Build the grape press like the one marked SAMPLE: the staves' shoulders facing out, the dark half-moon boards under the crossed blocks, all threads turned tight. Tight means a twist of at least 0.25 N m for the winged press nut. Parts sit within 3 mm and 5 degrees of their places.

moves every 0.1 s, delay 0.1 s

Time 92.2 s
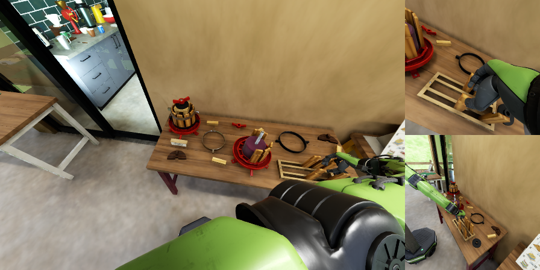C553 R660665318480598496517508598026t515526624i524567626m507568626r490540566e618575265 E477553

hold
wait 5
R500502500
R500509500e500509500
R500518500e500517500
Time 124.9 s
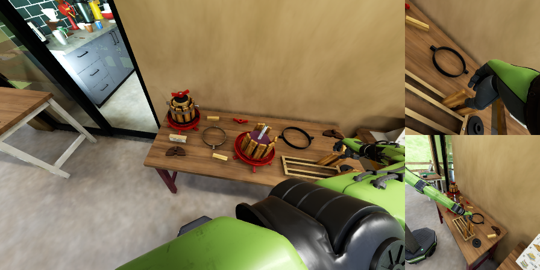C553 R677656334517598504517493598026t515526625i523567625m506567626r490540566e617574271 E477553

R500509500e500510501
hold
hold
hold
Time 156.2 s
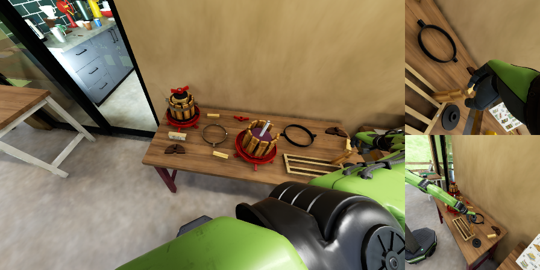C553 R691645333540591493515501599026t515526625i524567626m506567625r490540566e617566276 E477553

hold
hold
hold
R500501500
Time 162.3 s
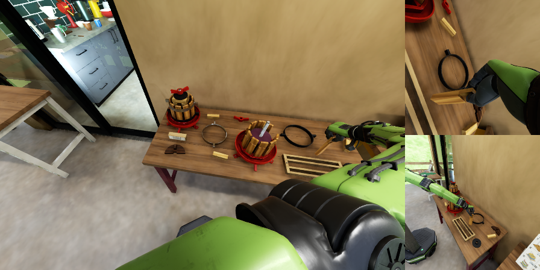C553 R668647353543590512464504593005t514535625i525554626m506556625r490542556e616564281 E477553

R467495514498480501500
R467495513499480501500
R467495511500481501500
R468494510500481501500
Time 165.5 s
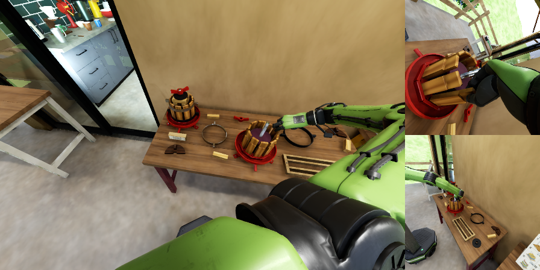C553 R600639361486588545401489492005t515535624i525554626m506557625r489543556e612556290 E477553

hold
hold
R500500499
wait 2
R500500499
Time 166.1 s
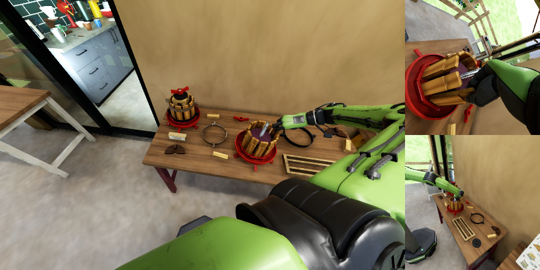C553 R600639361486588545401488492005t515535624i525554626m506557625r489543556e612556290 E477553

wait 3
R500501500
R500505500e500506500
R500509500e500510500
R500508500e500509500
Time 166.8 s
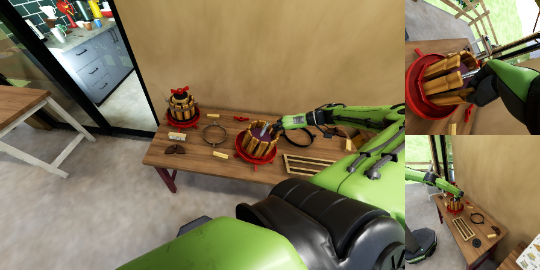C553 R600639361486588545401489492005t515535624i525554626m506557625r489543556e612556290 E477553

hold
hold
hold
hold
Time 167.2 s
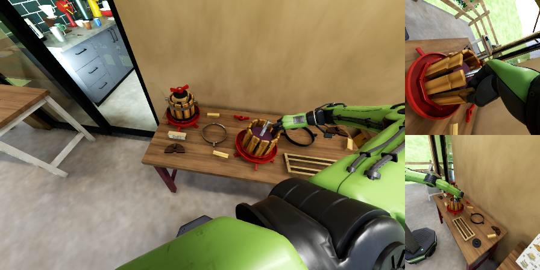C553 R600639361486588545401489492005t515535624i525554626m506557625r489543556e612556290 E477553

hold
R500503500500501499500
R499506500
R499507499501502498500
R499507500t503510497i498493498m500496499
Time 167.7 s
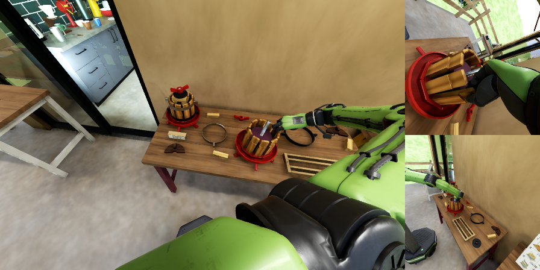C553 R600640361488588546401489493005t515535624i525554626m506557625r489543556e612556289 E477553

R499504499501501499500t501503499i499498499m500499499
R500502500t500499500i500501500m500501500
Rt500498500i500502500m500503500
Rt500497500i500503500m500504500
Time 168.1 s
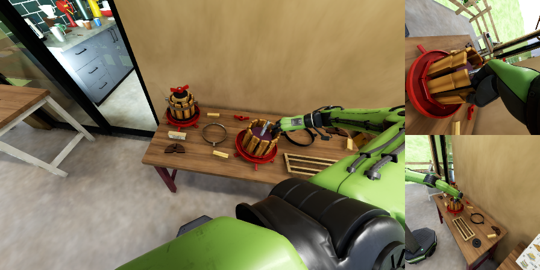C553 R600642361490588547401491495008t515533625i525555626m506558625r489543556e613557289 E477553

Rt500496500i500504500m500505500
Rt500492500i500514500m500508500r500498504
Rt500495500i499510499r501497506
Rr501498507
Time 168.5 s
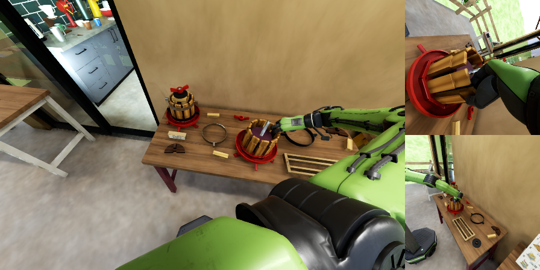C553 R600642361490588547401491495021t515528625i525564626m506565625r489542557e613557289 E477553

Rr500499506
Rr500500505
hold
hold
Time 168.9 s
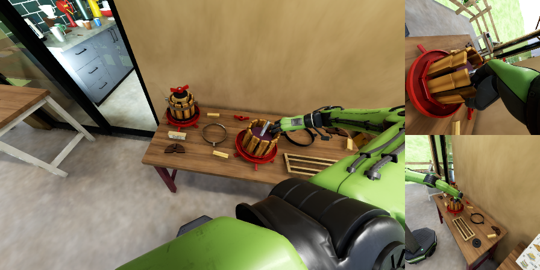C553 R600642361490588547401491495026t515526624i524567625m506567625r490540565e613557289 E477553

hold
hold
hold
hold
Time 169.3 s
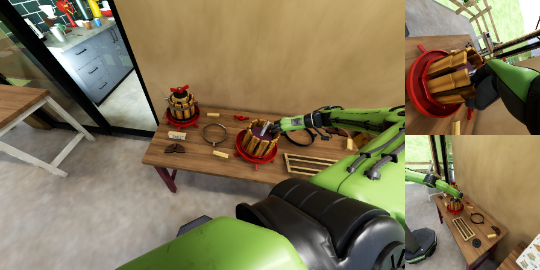C553 R600642361490588547401491495026t515526624i524568625m506567625r490540566e613557289 E477553

R499499500
hold
hold
R500500500
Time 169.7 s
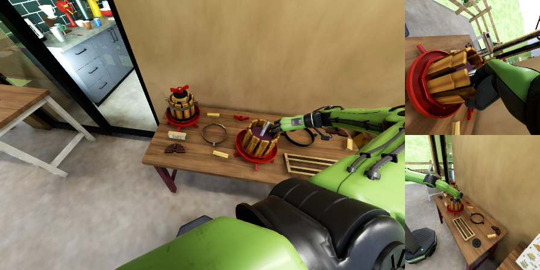C553 R600642361489588547401491495026t515526624i524568625m506567625r490540566e613557289 E477553

hold
hold
hold
R501491500498500503500
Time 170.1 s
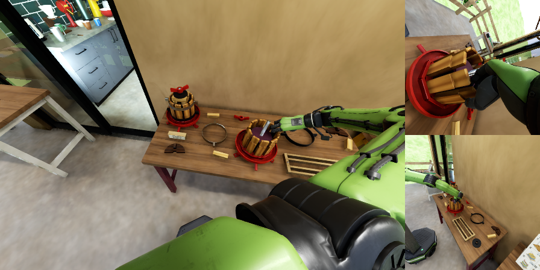C553 R600642361490588547401491495026t515526624i524568625m506567625r490540566e613557289 E477553

R501483498496499507500
R502478495493500510500
R501478491490500512500
R497480486488500513500
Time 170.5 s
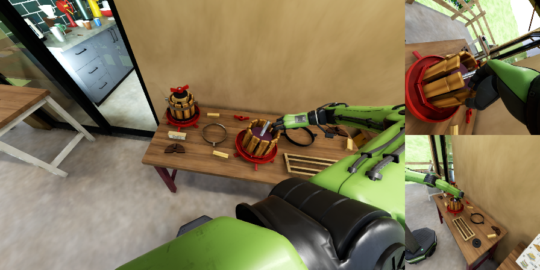C553 R600635360480589541402480496026t515526624i524568625m506567625r490540566e612557289 E477553

R492483483488500513500
R486487480487500514500
R481490478486499514500t500497500i500503500m500504500
R477494479486498514500
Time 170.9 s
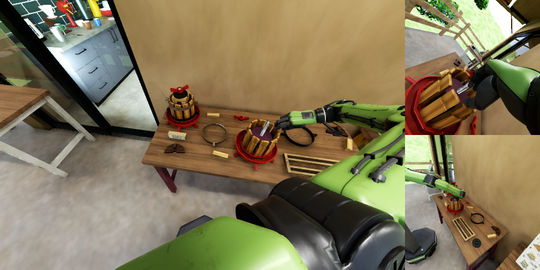C553 R595630352463590524408462501026t515526624i524568625m506567625r490540566e613558287 E477553

R473495482486498514500m500503500
R467497483485500514500
R463499484485501513500
R459501485485502512500
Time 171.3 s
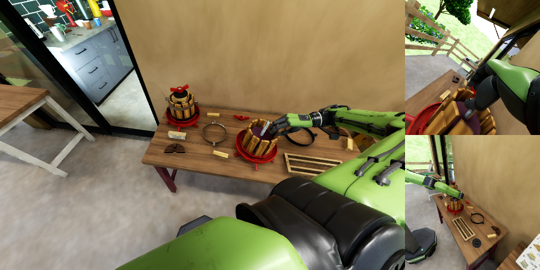C553 R583627344446584506417445509032t514523625i524570625m506571625r490540566e614561285 E477553

R456505487485504512500
R455508492485508510500
R456511495486511508500
R459513498486513506500
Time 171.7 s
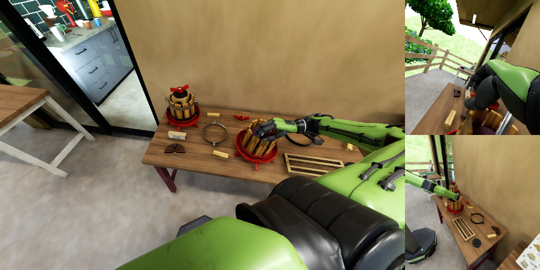C553 R564629339433574493427437528032t514523624i524570625m506571625r490540566e615568280 E477553

R462514500487514504500
R465515502488516503500
R469515504489517502500
R473514504489517502500
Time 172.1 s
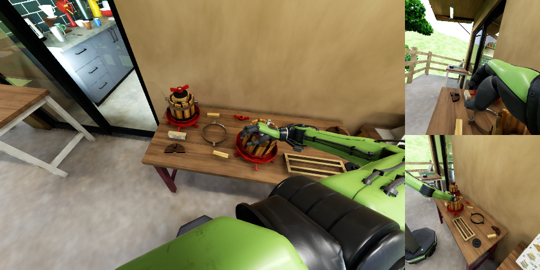C553 R549635339428569495440441553032t514523625i524570625m506571625r490540566e615577274 E477553

R476514505490516501500
R479513505490516501500
R482513505490517501500
R485512505490517500500
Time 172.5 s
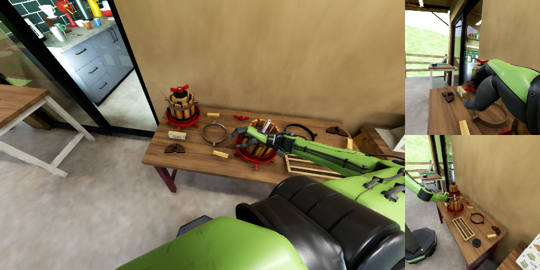C553 R539640341426567501456449574032t514523625i524570625m506571625r490540566e615584269 E477553

R487512504490517500500
R490512503490517500500
R493512502490517500500
R495512501490517499500
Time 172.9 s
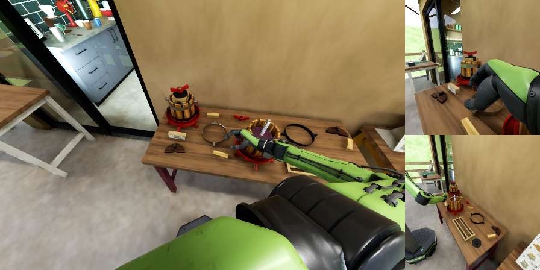C553 R535645343427567509476461589032t514523625i524570625m506571625r490540566e613591264 E477553

R497512500490517499500
R498511499490517499500
R500511498490517499500
R502511496490517499500
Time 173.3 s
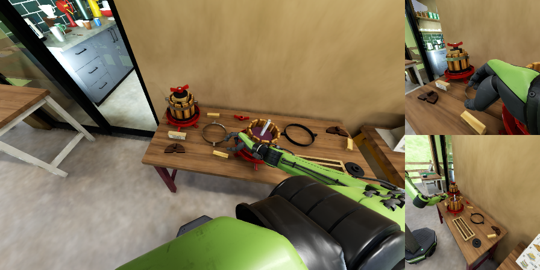C553 R534649343430570517498475597032t514523624i524570625m506571625r490540566e611596259 E477553

R503511495489517499500
R505511493489517499500
R506511492490517499500
R506510490490517498500
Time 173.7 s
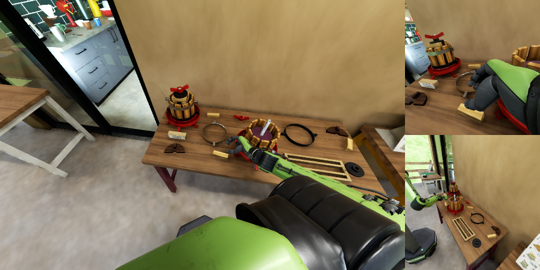C553 R535654341436574522522490597032t514523625i524570625m506571625r490540566e608601254 E477553

R507509489490517498500
R508509487490517498500
R509509485490516498500
R509509483489516498500
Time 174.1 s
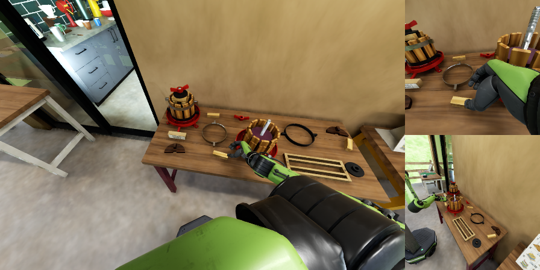C553 R539658336444579526545503589032t514523624i524570625m506571625r490540566e605606249 E477553

R509508481489516498500
R509507479489517498500
R509507478489516498500
R510506476489516497500
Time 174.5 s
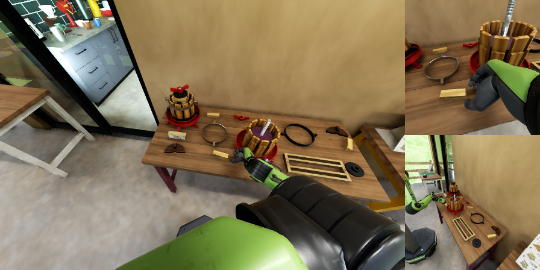C553 R543662329452584526564514575032t514523625i524570625m506571625r490540566e601610244 E477553

R510505475489516497500
R509503473489516497500
R508503472489516497500
R508501470488516496500
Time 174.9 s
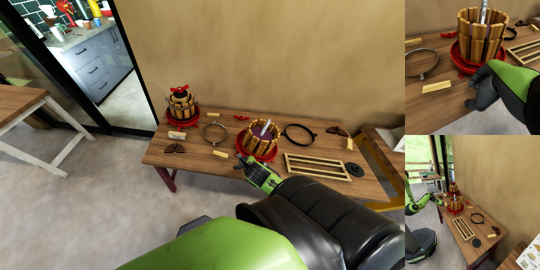C553 R547664318460589522580521556032t514523625i524570625m506571625r490540566e597614239 E477553

R508500468488516496500
R508499467488515496500
R508498467488515496500
R507496468489514496500
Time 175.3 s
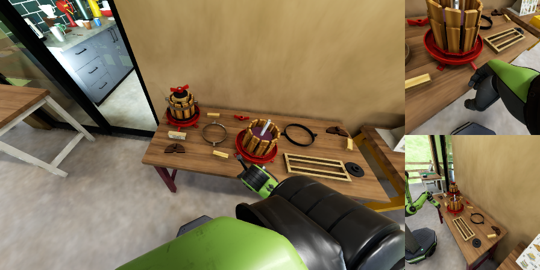C553 R551664305470594515591524532032t514523625i524570625m506571625r490540566e592617234 E477553

R505495470490513496500
R504496475492510497500
R503497482494507498500
R502498491
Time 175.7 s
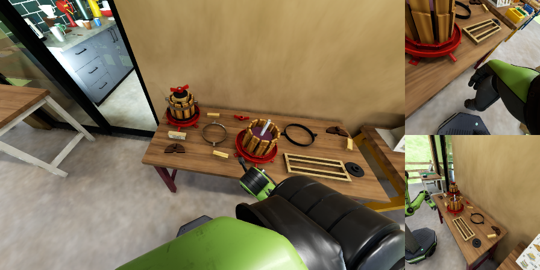C553 R554662293476597508596523514032t514523625i524570625m506571625r490540566e589619231 E477553

R500499497498501499500
hold
hold
hold
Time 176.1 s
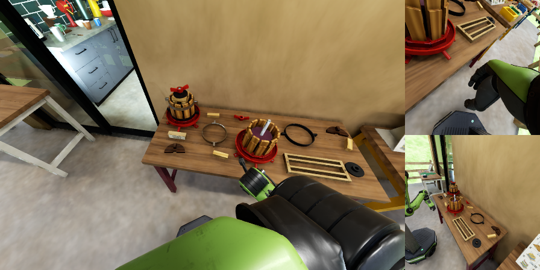C553 R554662291477597506597522511032t514523625i524570625m506571625r490540566e588620231 E477553

B502500506
B504500517
B507500531
B510500544
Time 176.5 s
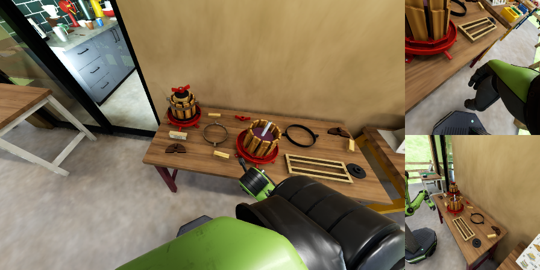C553 R554662291477597506597522511032t514523625i524570625m506571625r490540566e588620233 E477553

B514501555
R499500501500500500500 B516501564
B518501571
R499500501 B519501576
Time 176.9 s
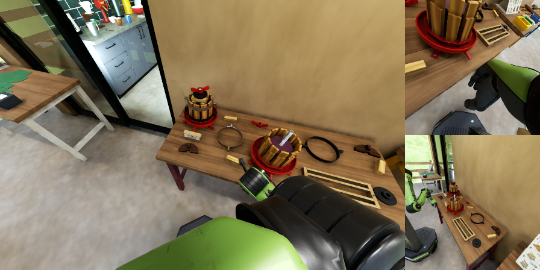C553 R554662291477597506597522511032t514523625i524570625m506571625r490540566e587620234 E477553

B520501580
B520502582
B520502582
B519502579
